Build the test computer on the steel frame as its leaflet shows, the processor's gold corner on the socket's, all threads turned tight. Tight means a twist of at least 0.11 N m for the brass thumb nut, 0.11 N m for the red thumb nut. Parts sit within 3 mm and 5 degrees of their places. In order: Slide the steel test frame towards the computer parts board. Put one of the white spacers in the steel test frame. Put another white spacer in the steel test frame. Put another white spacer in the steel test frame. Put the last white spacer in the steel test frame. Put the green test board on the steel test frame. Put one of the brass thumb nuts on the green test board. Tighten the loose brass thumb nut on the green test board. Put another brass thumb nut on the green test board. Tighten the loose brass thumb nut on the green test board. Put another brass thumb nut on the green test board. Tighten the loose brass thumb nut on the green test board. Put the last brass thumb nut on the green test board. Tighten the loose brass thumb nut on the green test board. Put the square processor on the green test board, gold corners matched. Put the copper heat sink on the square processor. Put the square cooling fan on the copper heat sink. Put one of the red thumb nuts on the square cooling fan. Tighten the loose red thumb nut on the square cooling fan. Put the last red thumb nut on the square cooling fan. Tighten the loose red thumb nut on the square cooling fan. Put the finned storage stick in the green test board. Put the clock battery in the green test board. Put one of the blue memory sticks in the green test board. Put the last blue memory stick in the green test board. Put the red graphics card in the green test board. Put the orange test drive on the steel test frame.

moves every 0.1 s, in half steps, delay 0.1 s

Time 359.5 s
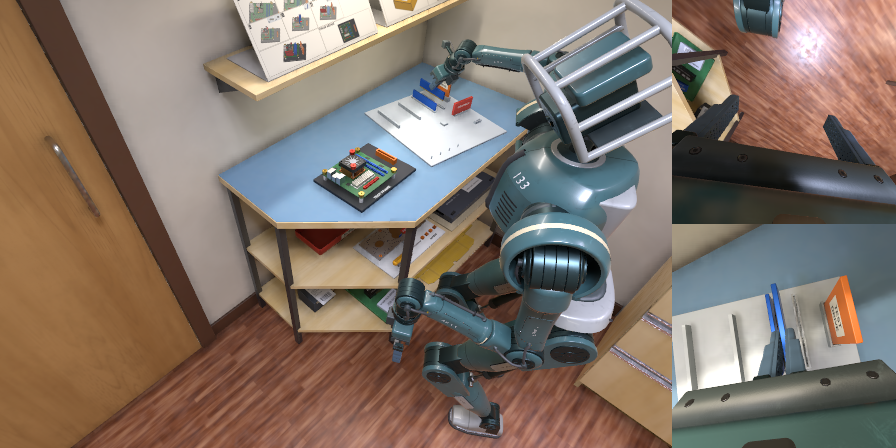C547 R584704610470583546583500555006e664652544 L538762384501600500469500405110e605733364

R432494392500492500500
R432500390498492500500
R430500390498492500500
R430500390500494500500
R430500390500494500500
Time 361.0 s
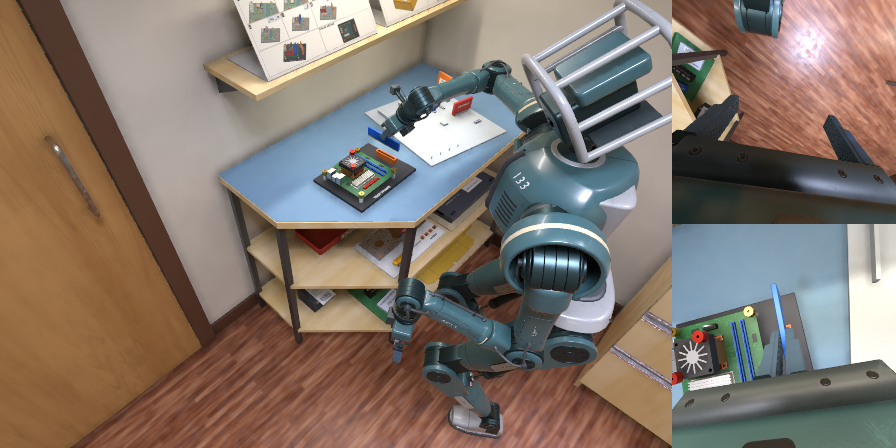C547 R531702526462583540571499570006e609663549 L538762384501600500469500405110e605733364

R465520443e442510479
R477524464e463504485
R488516483e481502492
hold
R500500500
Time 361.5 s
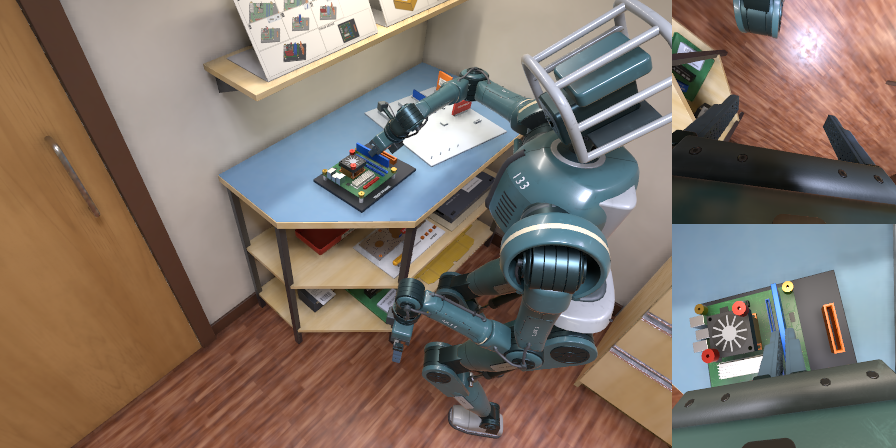C547 R524706515461583539570500572006e600664545 L538762384501600500469501405110e605733364

hold
hold
R500502500
R500506498
R500512498
R500516500
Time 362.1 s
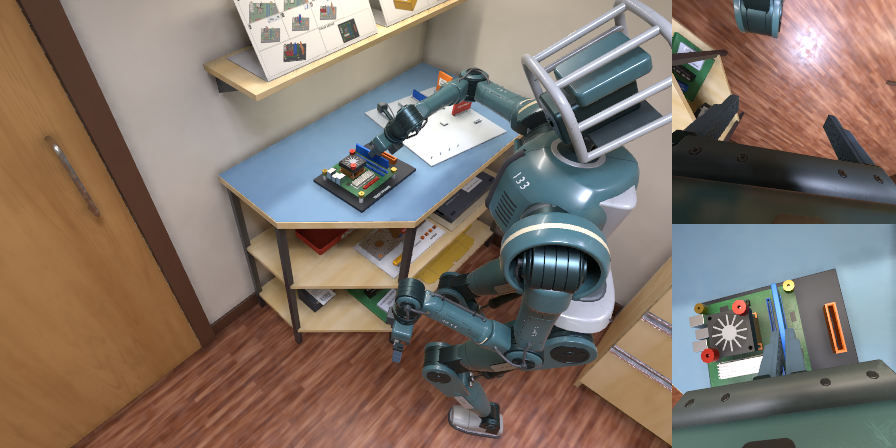C547 R524707514461583539570500572006e600665545 L538762384501600500469501405110e605733364

R500518500
R500518500
R500520500
R500526498
R502530498500500500500
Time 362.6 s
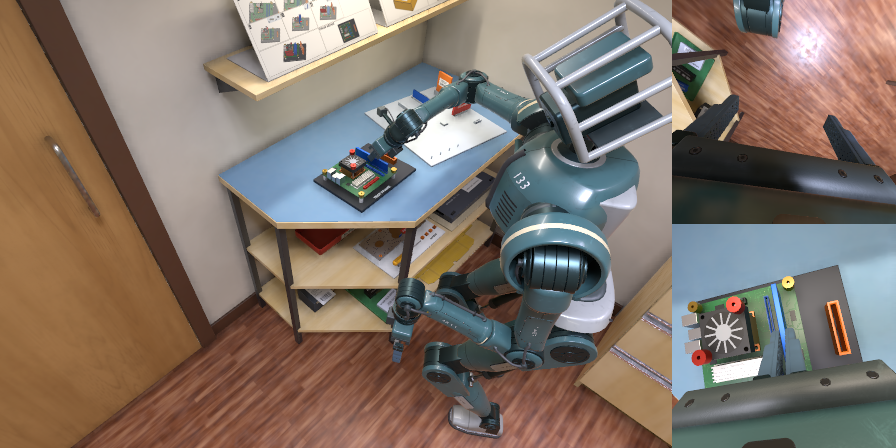C547 R524710515460583539570500572006e601666545 L538762384500600500469501405110e605733364

R500536498
R500538500
R502534500
R502516498
R502500498
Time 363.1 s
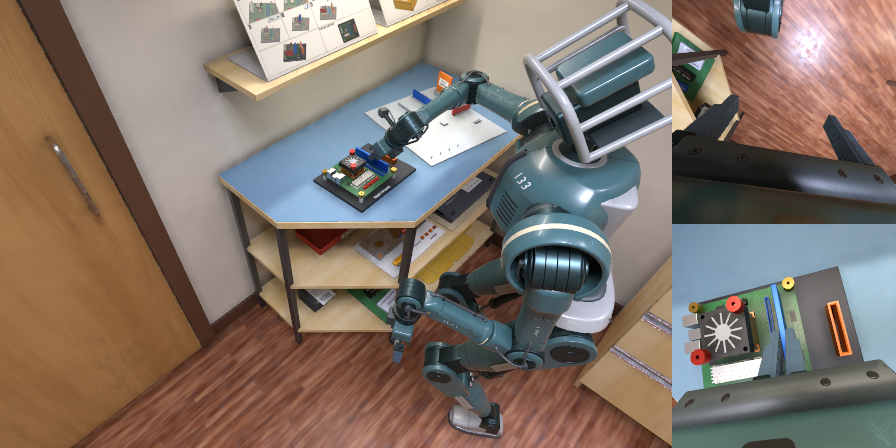C547 R524710515458581540570500572006e601667545 L538762384501600500469501405110e605733364

R502496498
hold
hold
hold
R500500500500500500500
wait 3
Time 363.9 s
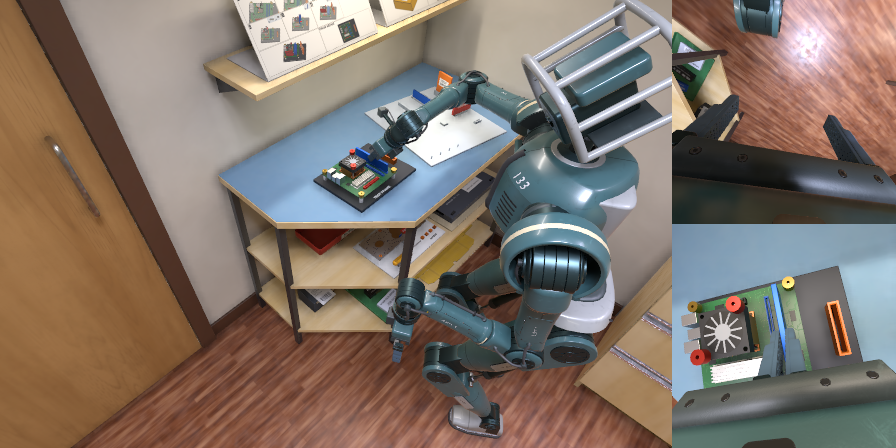C547 R524710515459582540569500572006e601667545 L538762384501600500469501405110e605733364

R500500500500500500510
R500500500500500500508
hold
hold
R500498500
R502484498498500498500
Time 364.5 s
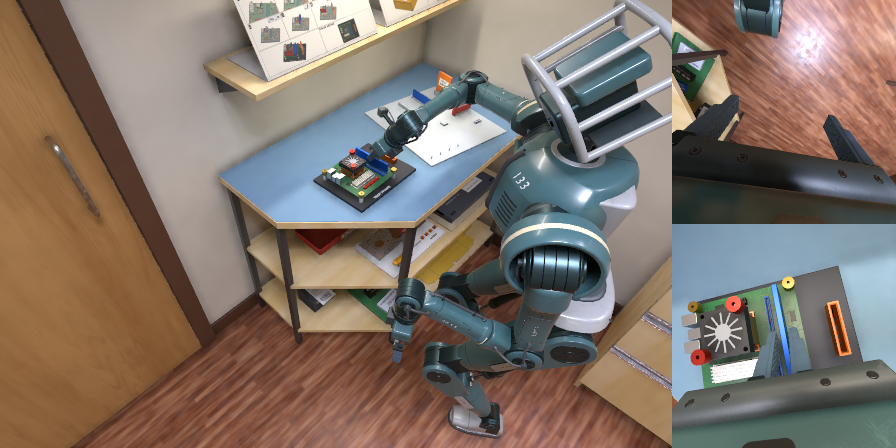C547 R524710515459582540569500572014e601667545 L538762384501600500469501405110e605733364

R502464498
R502440502
R505426510500500498500
R521432536498502496500
R541452571494504497510
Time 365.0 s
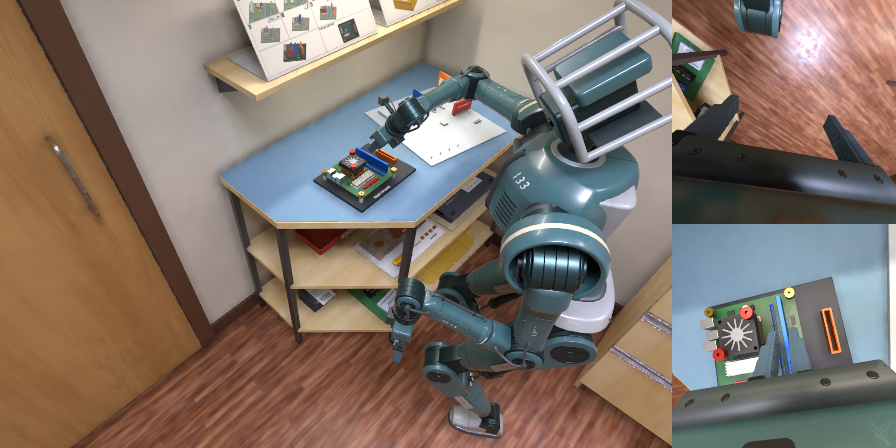C547 R524699515460583539569500572014e601662546 L538762384501600500469501405110e605733364

R555478597491506495500
R560502607491506493500
R560518607491506493500
R562522609489508493500
R564522611489508493500
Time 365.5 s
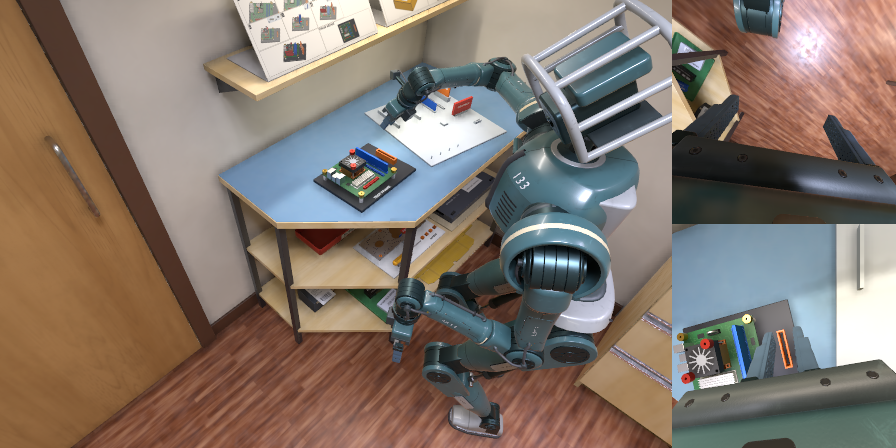C547 R539695541467588534573501568024e628659552 L538762384501600500469501405110e605733364

R562520609491508493500
R560522609491508493500
R560522609491508493500
R562522609491508493500
R562520609491508493500
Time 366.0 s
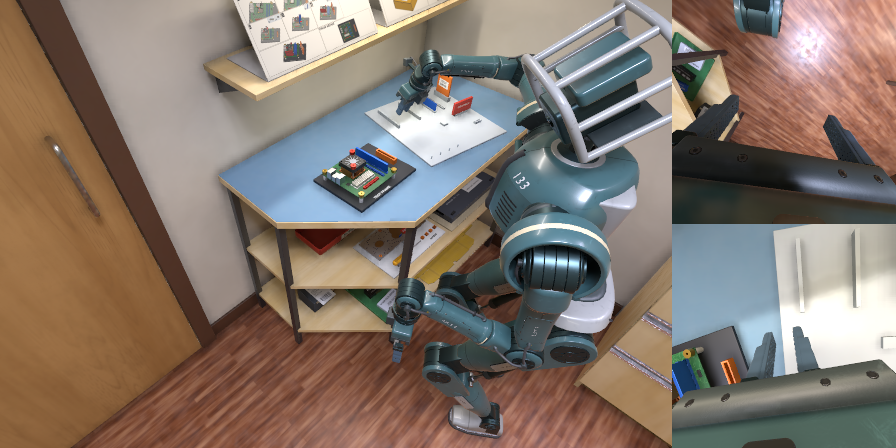C547 R555701570475593528578502563024e645657550 L538762384501600500469501405110e605733364

R562520607493508493500
R562520607493508493500
R562522607493508493500
R558520605493508493500
R552520592493506493500
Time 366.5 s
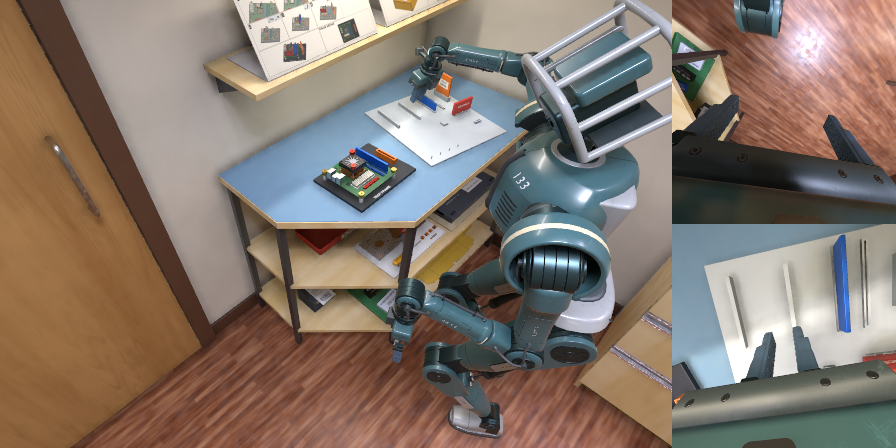C547 R569706595482596523582502557024e647656550 L538762384501600500469501405110e605733364

R545520578493506493500
R536520561
R524520544500504496500
R512512525500502498500
hold
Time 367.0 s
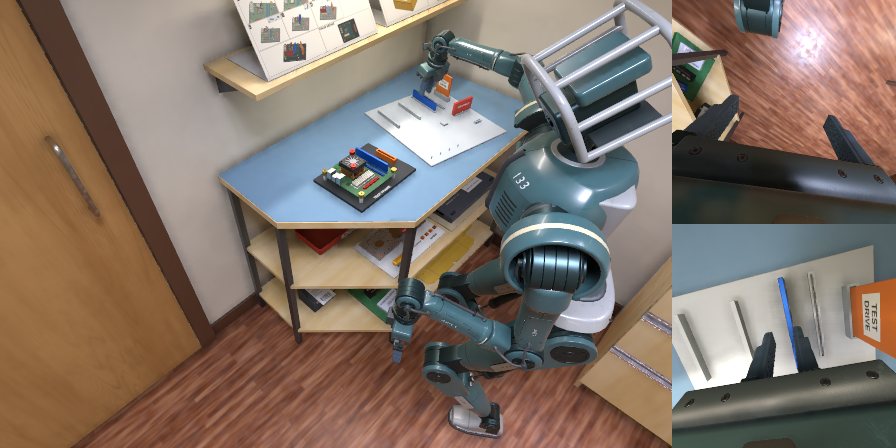C547 R580711614488597519584500554024e641659551 L538762384501600500469501405110e605733364

R500500502
hold
hold
hold
R500516500
R500532500
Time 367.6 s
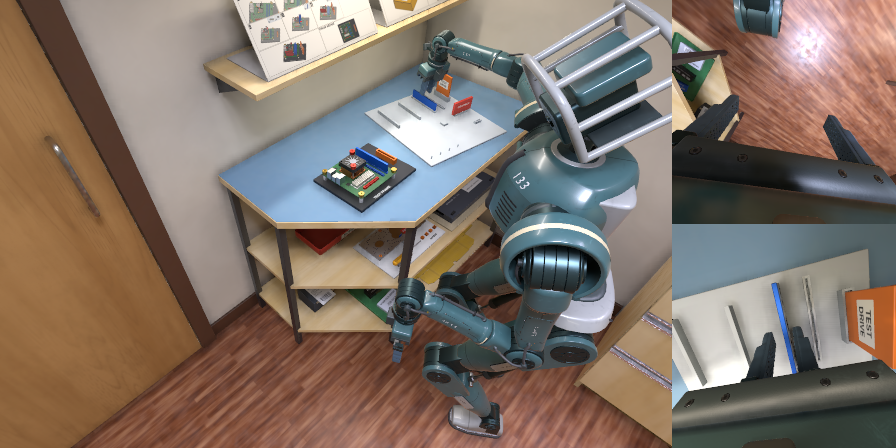C547 R581712615488598519585500553024e640659551 L538762384501600500469501405110e605733364

R500536500
R500526500
R500512500
hold
hold
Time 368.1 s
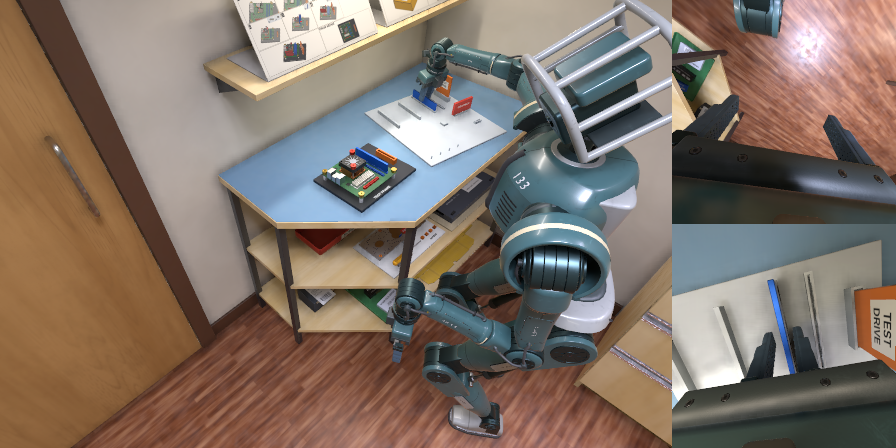C547 R581718615488598519585500553024e640660551 L538762384501600500469501405110e605733364

R500500500500500500476
hold
hold
hold
hold
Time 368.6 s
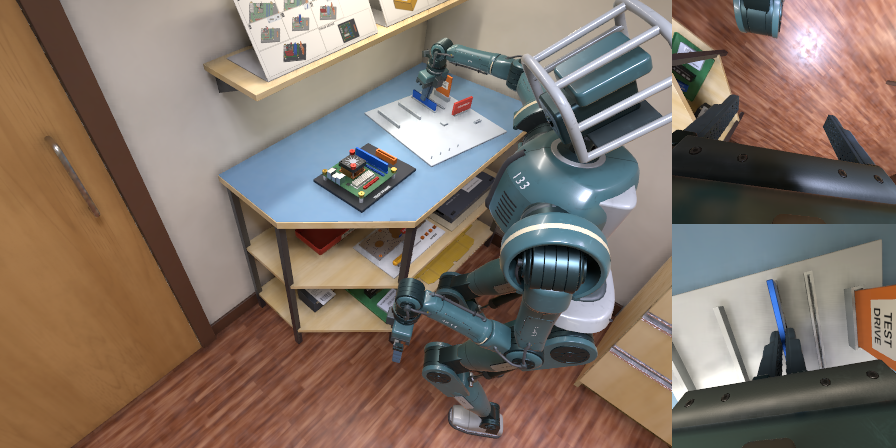C547 R581718615488598519585500553006e640660551 L538762384501600500469501405110e605733364

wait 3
R498480500
R496458496
R488440479500498500500
R478436458
R459444429500496500500
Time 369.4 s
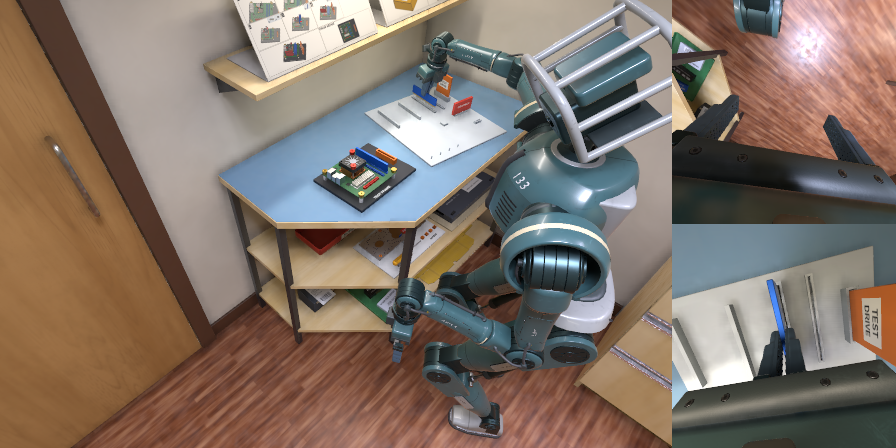C547 R579709613488598519584500554006e641658551 L538762384501600500469500405110e605733364

R445458405500494500500
R436472391500492500500
R434482388500492500500
R431488386498492500500
R433488384498492500500
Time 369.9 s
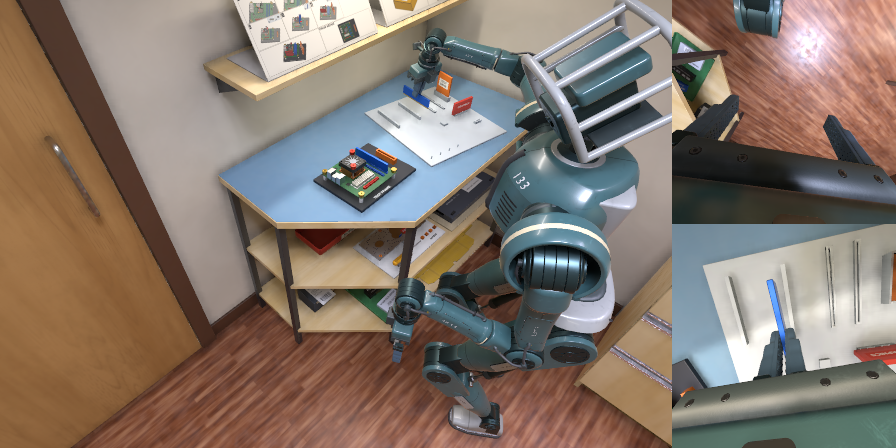C547 R566700590487597519581499558006e642658551 L538762384501600500469500405110e605733364

R433488386498492500500
R434488388498492500500
R433486386500492500500e434504502
R433486386500492500500e428504499
R433486386500492500500e421502495
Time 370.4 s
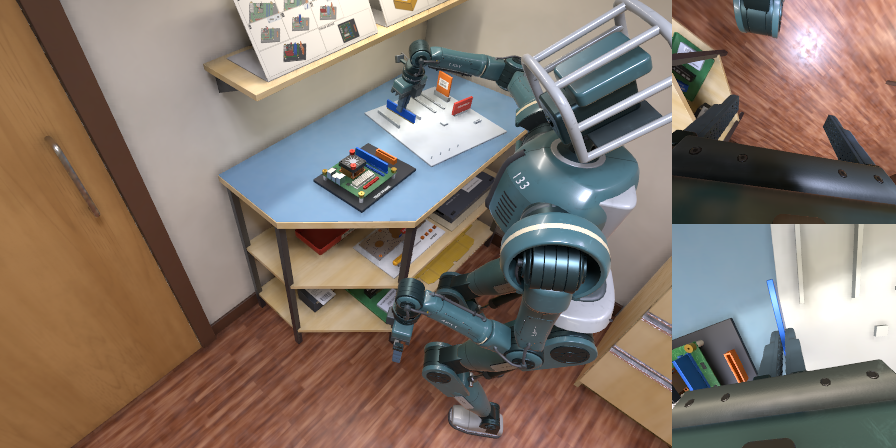C547 R547697557486597518577499564006e626660551 L538762384501600500469500405110e605733364

R434488388498492498500
R433486386500492500500
R433488386500492500500
R434496388500492500500
R438510393498492500500
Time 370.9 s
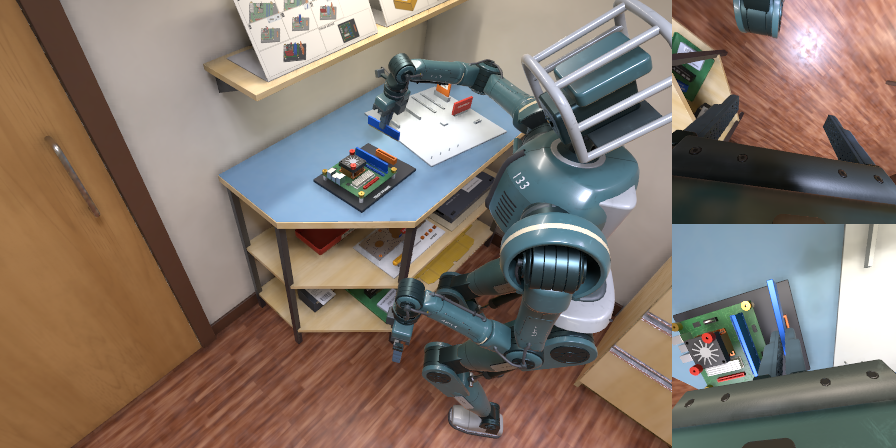C547 R530693528485597517572499569006e602661546 L538762384501600500469500405110e605733364

R450536414500494500500
R467556443500496500500
R484562473
R493552493
R500530500
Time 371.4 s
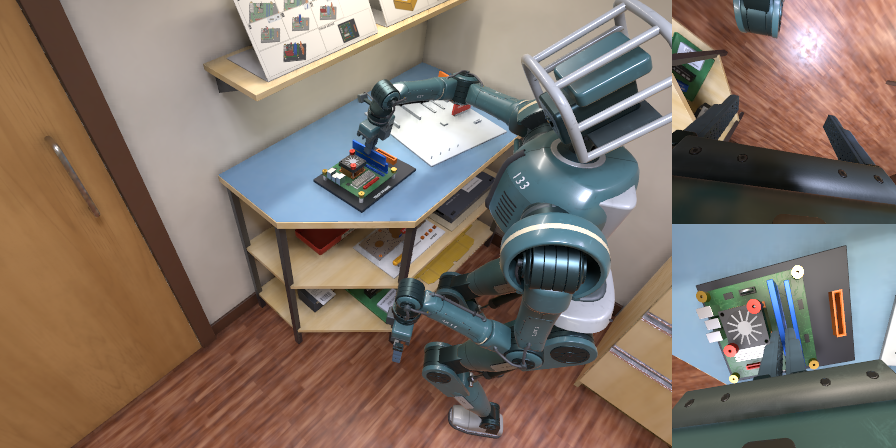C547 R520704511485598516569499572006e592667541 L538762384501600500469500405110e605733364

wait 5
R500498502
hold
hold
hold
R500502500
R500506498
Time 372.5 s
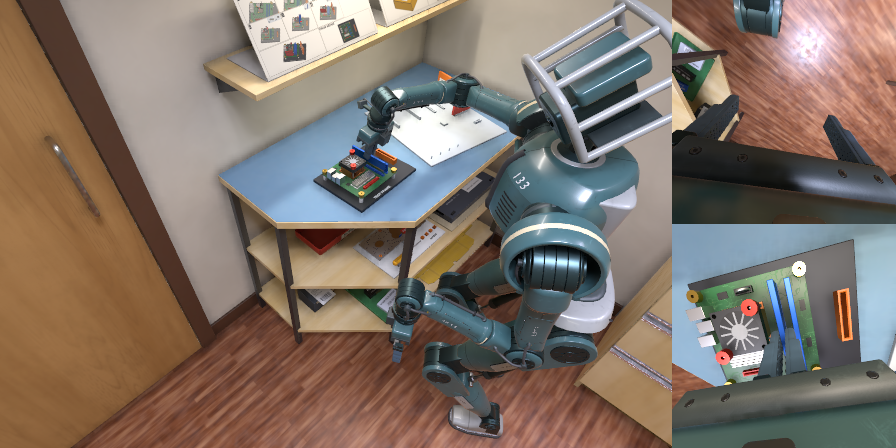C547 R521707512485597516569499572006e593667541 L538762384501600500469501405110e605733364

R500512498
R500518500
R500520500
R500522500500500502500
R500522500
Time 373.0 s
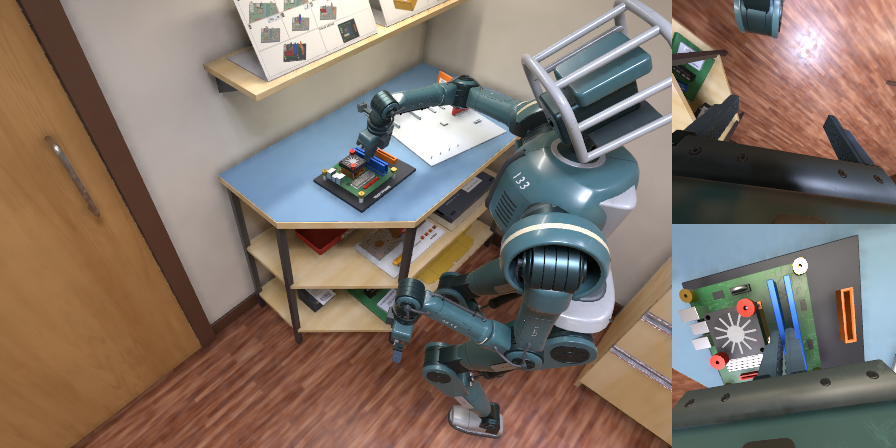C547 R520710512484597516569499572006e593669541 L538762384501600500469501405110e605733364

R500524500
R500532500
R500540500
hold
R502538500
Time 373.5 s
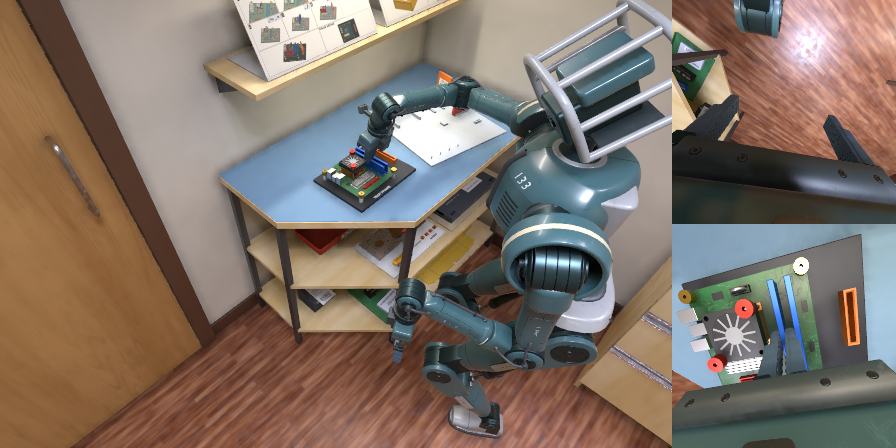C547 R520711512482597517569500572006e594669541 L538762384500600501469501405110e605733364

R502520500
R502500500
R502496498
hold
R500496498498500496500
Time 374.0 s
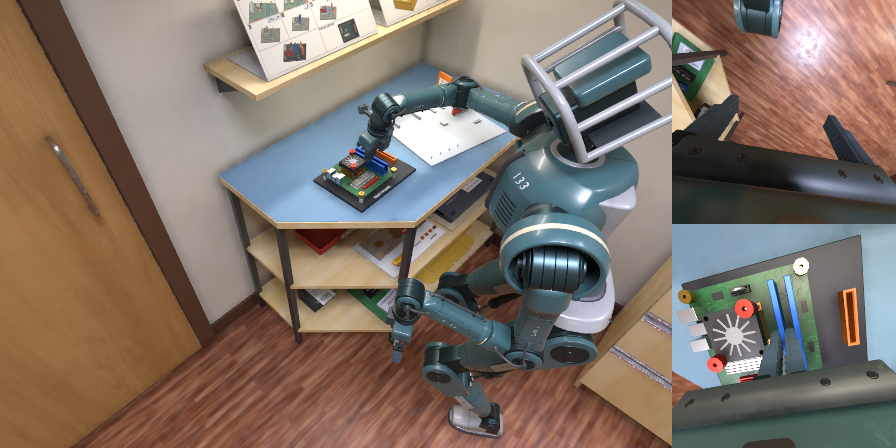C547 R520711512483597517569500572006e594669541 L538762384501600500469501405110e605733364

hold
hold
R500500500500500500500
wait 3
R500500500500500500510
R500500500500500500503
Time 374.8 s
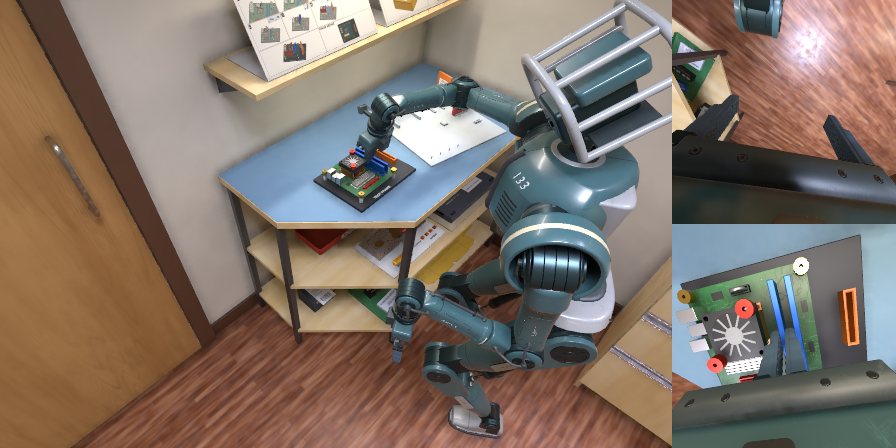C547 R520711512483597517569499572006e593669541 L538762384501600500469501405110e605733364

R500498500
R500482500498500498500
R502460498
R506436503
R515420511
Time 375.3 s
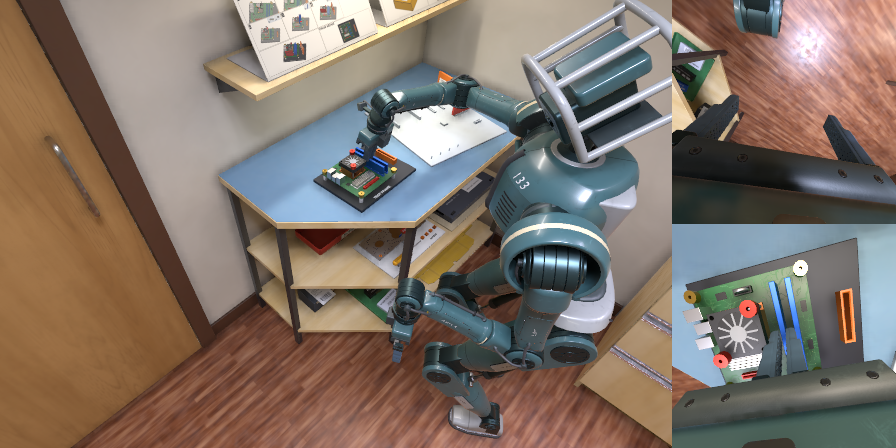C547 R521705512484597516569499572007e593666541 L538762384501600500469501405110e605733364

R539430537500488496500
R570452566501472492518
R592480586501462490500
R599502592501460490500
R599514592499460488500
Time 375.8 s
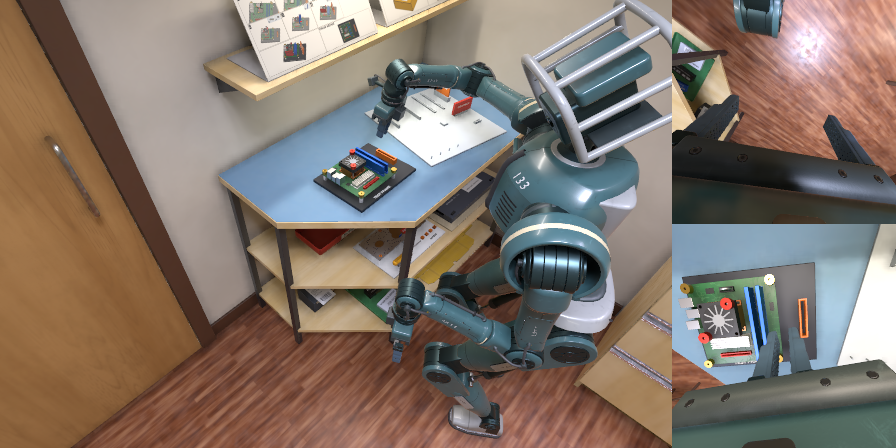C547 R536693526486598514553496584023e612661549 L538762384501600500469501405110e605733364

R599516593499460488500
R599516592501458490500
R599516592501458490500
R597514592499458490500
R597514594499458490500
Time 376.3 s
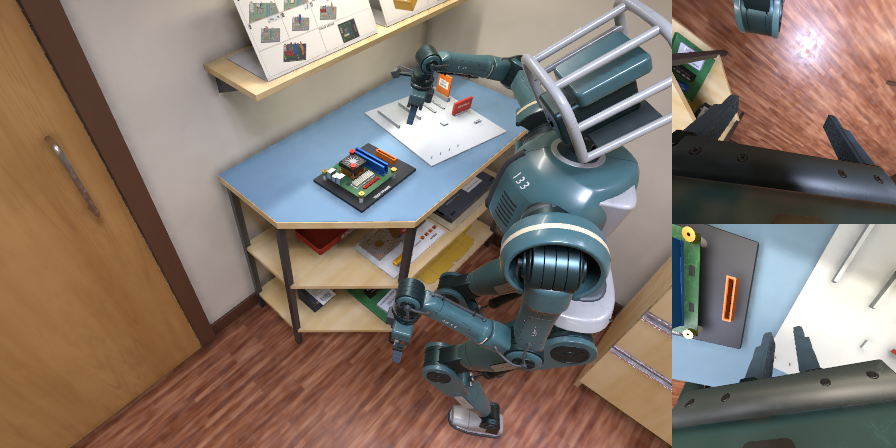C547 R562697550491599509519493598025e643657551 L538762384501600500469501405110e605733364

R599514592499458492500
R599514592497458492500
R599514592497458492500
R597516592497458492500e547488482
R597516592497458492500e539494482
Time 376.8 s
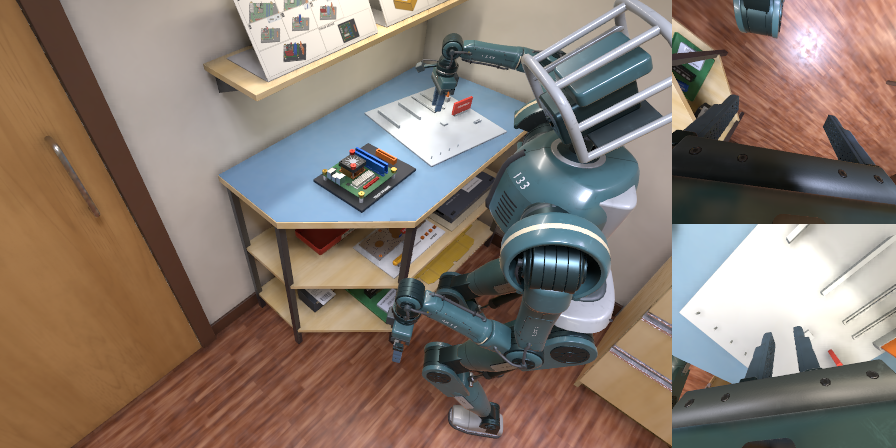C547 R587701574496600504482495598025e661651545 L538762384501600500469501405110e605733364

R594514590497458494500e527498488
R588514582497462494500e513492493
R579516571497466494500e506498497
R559518555500474496500
R542518540500484498500
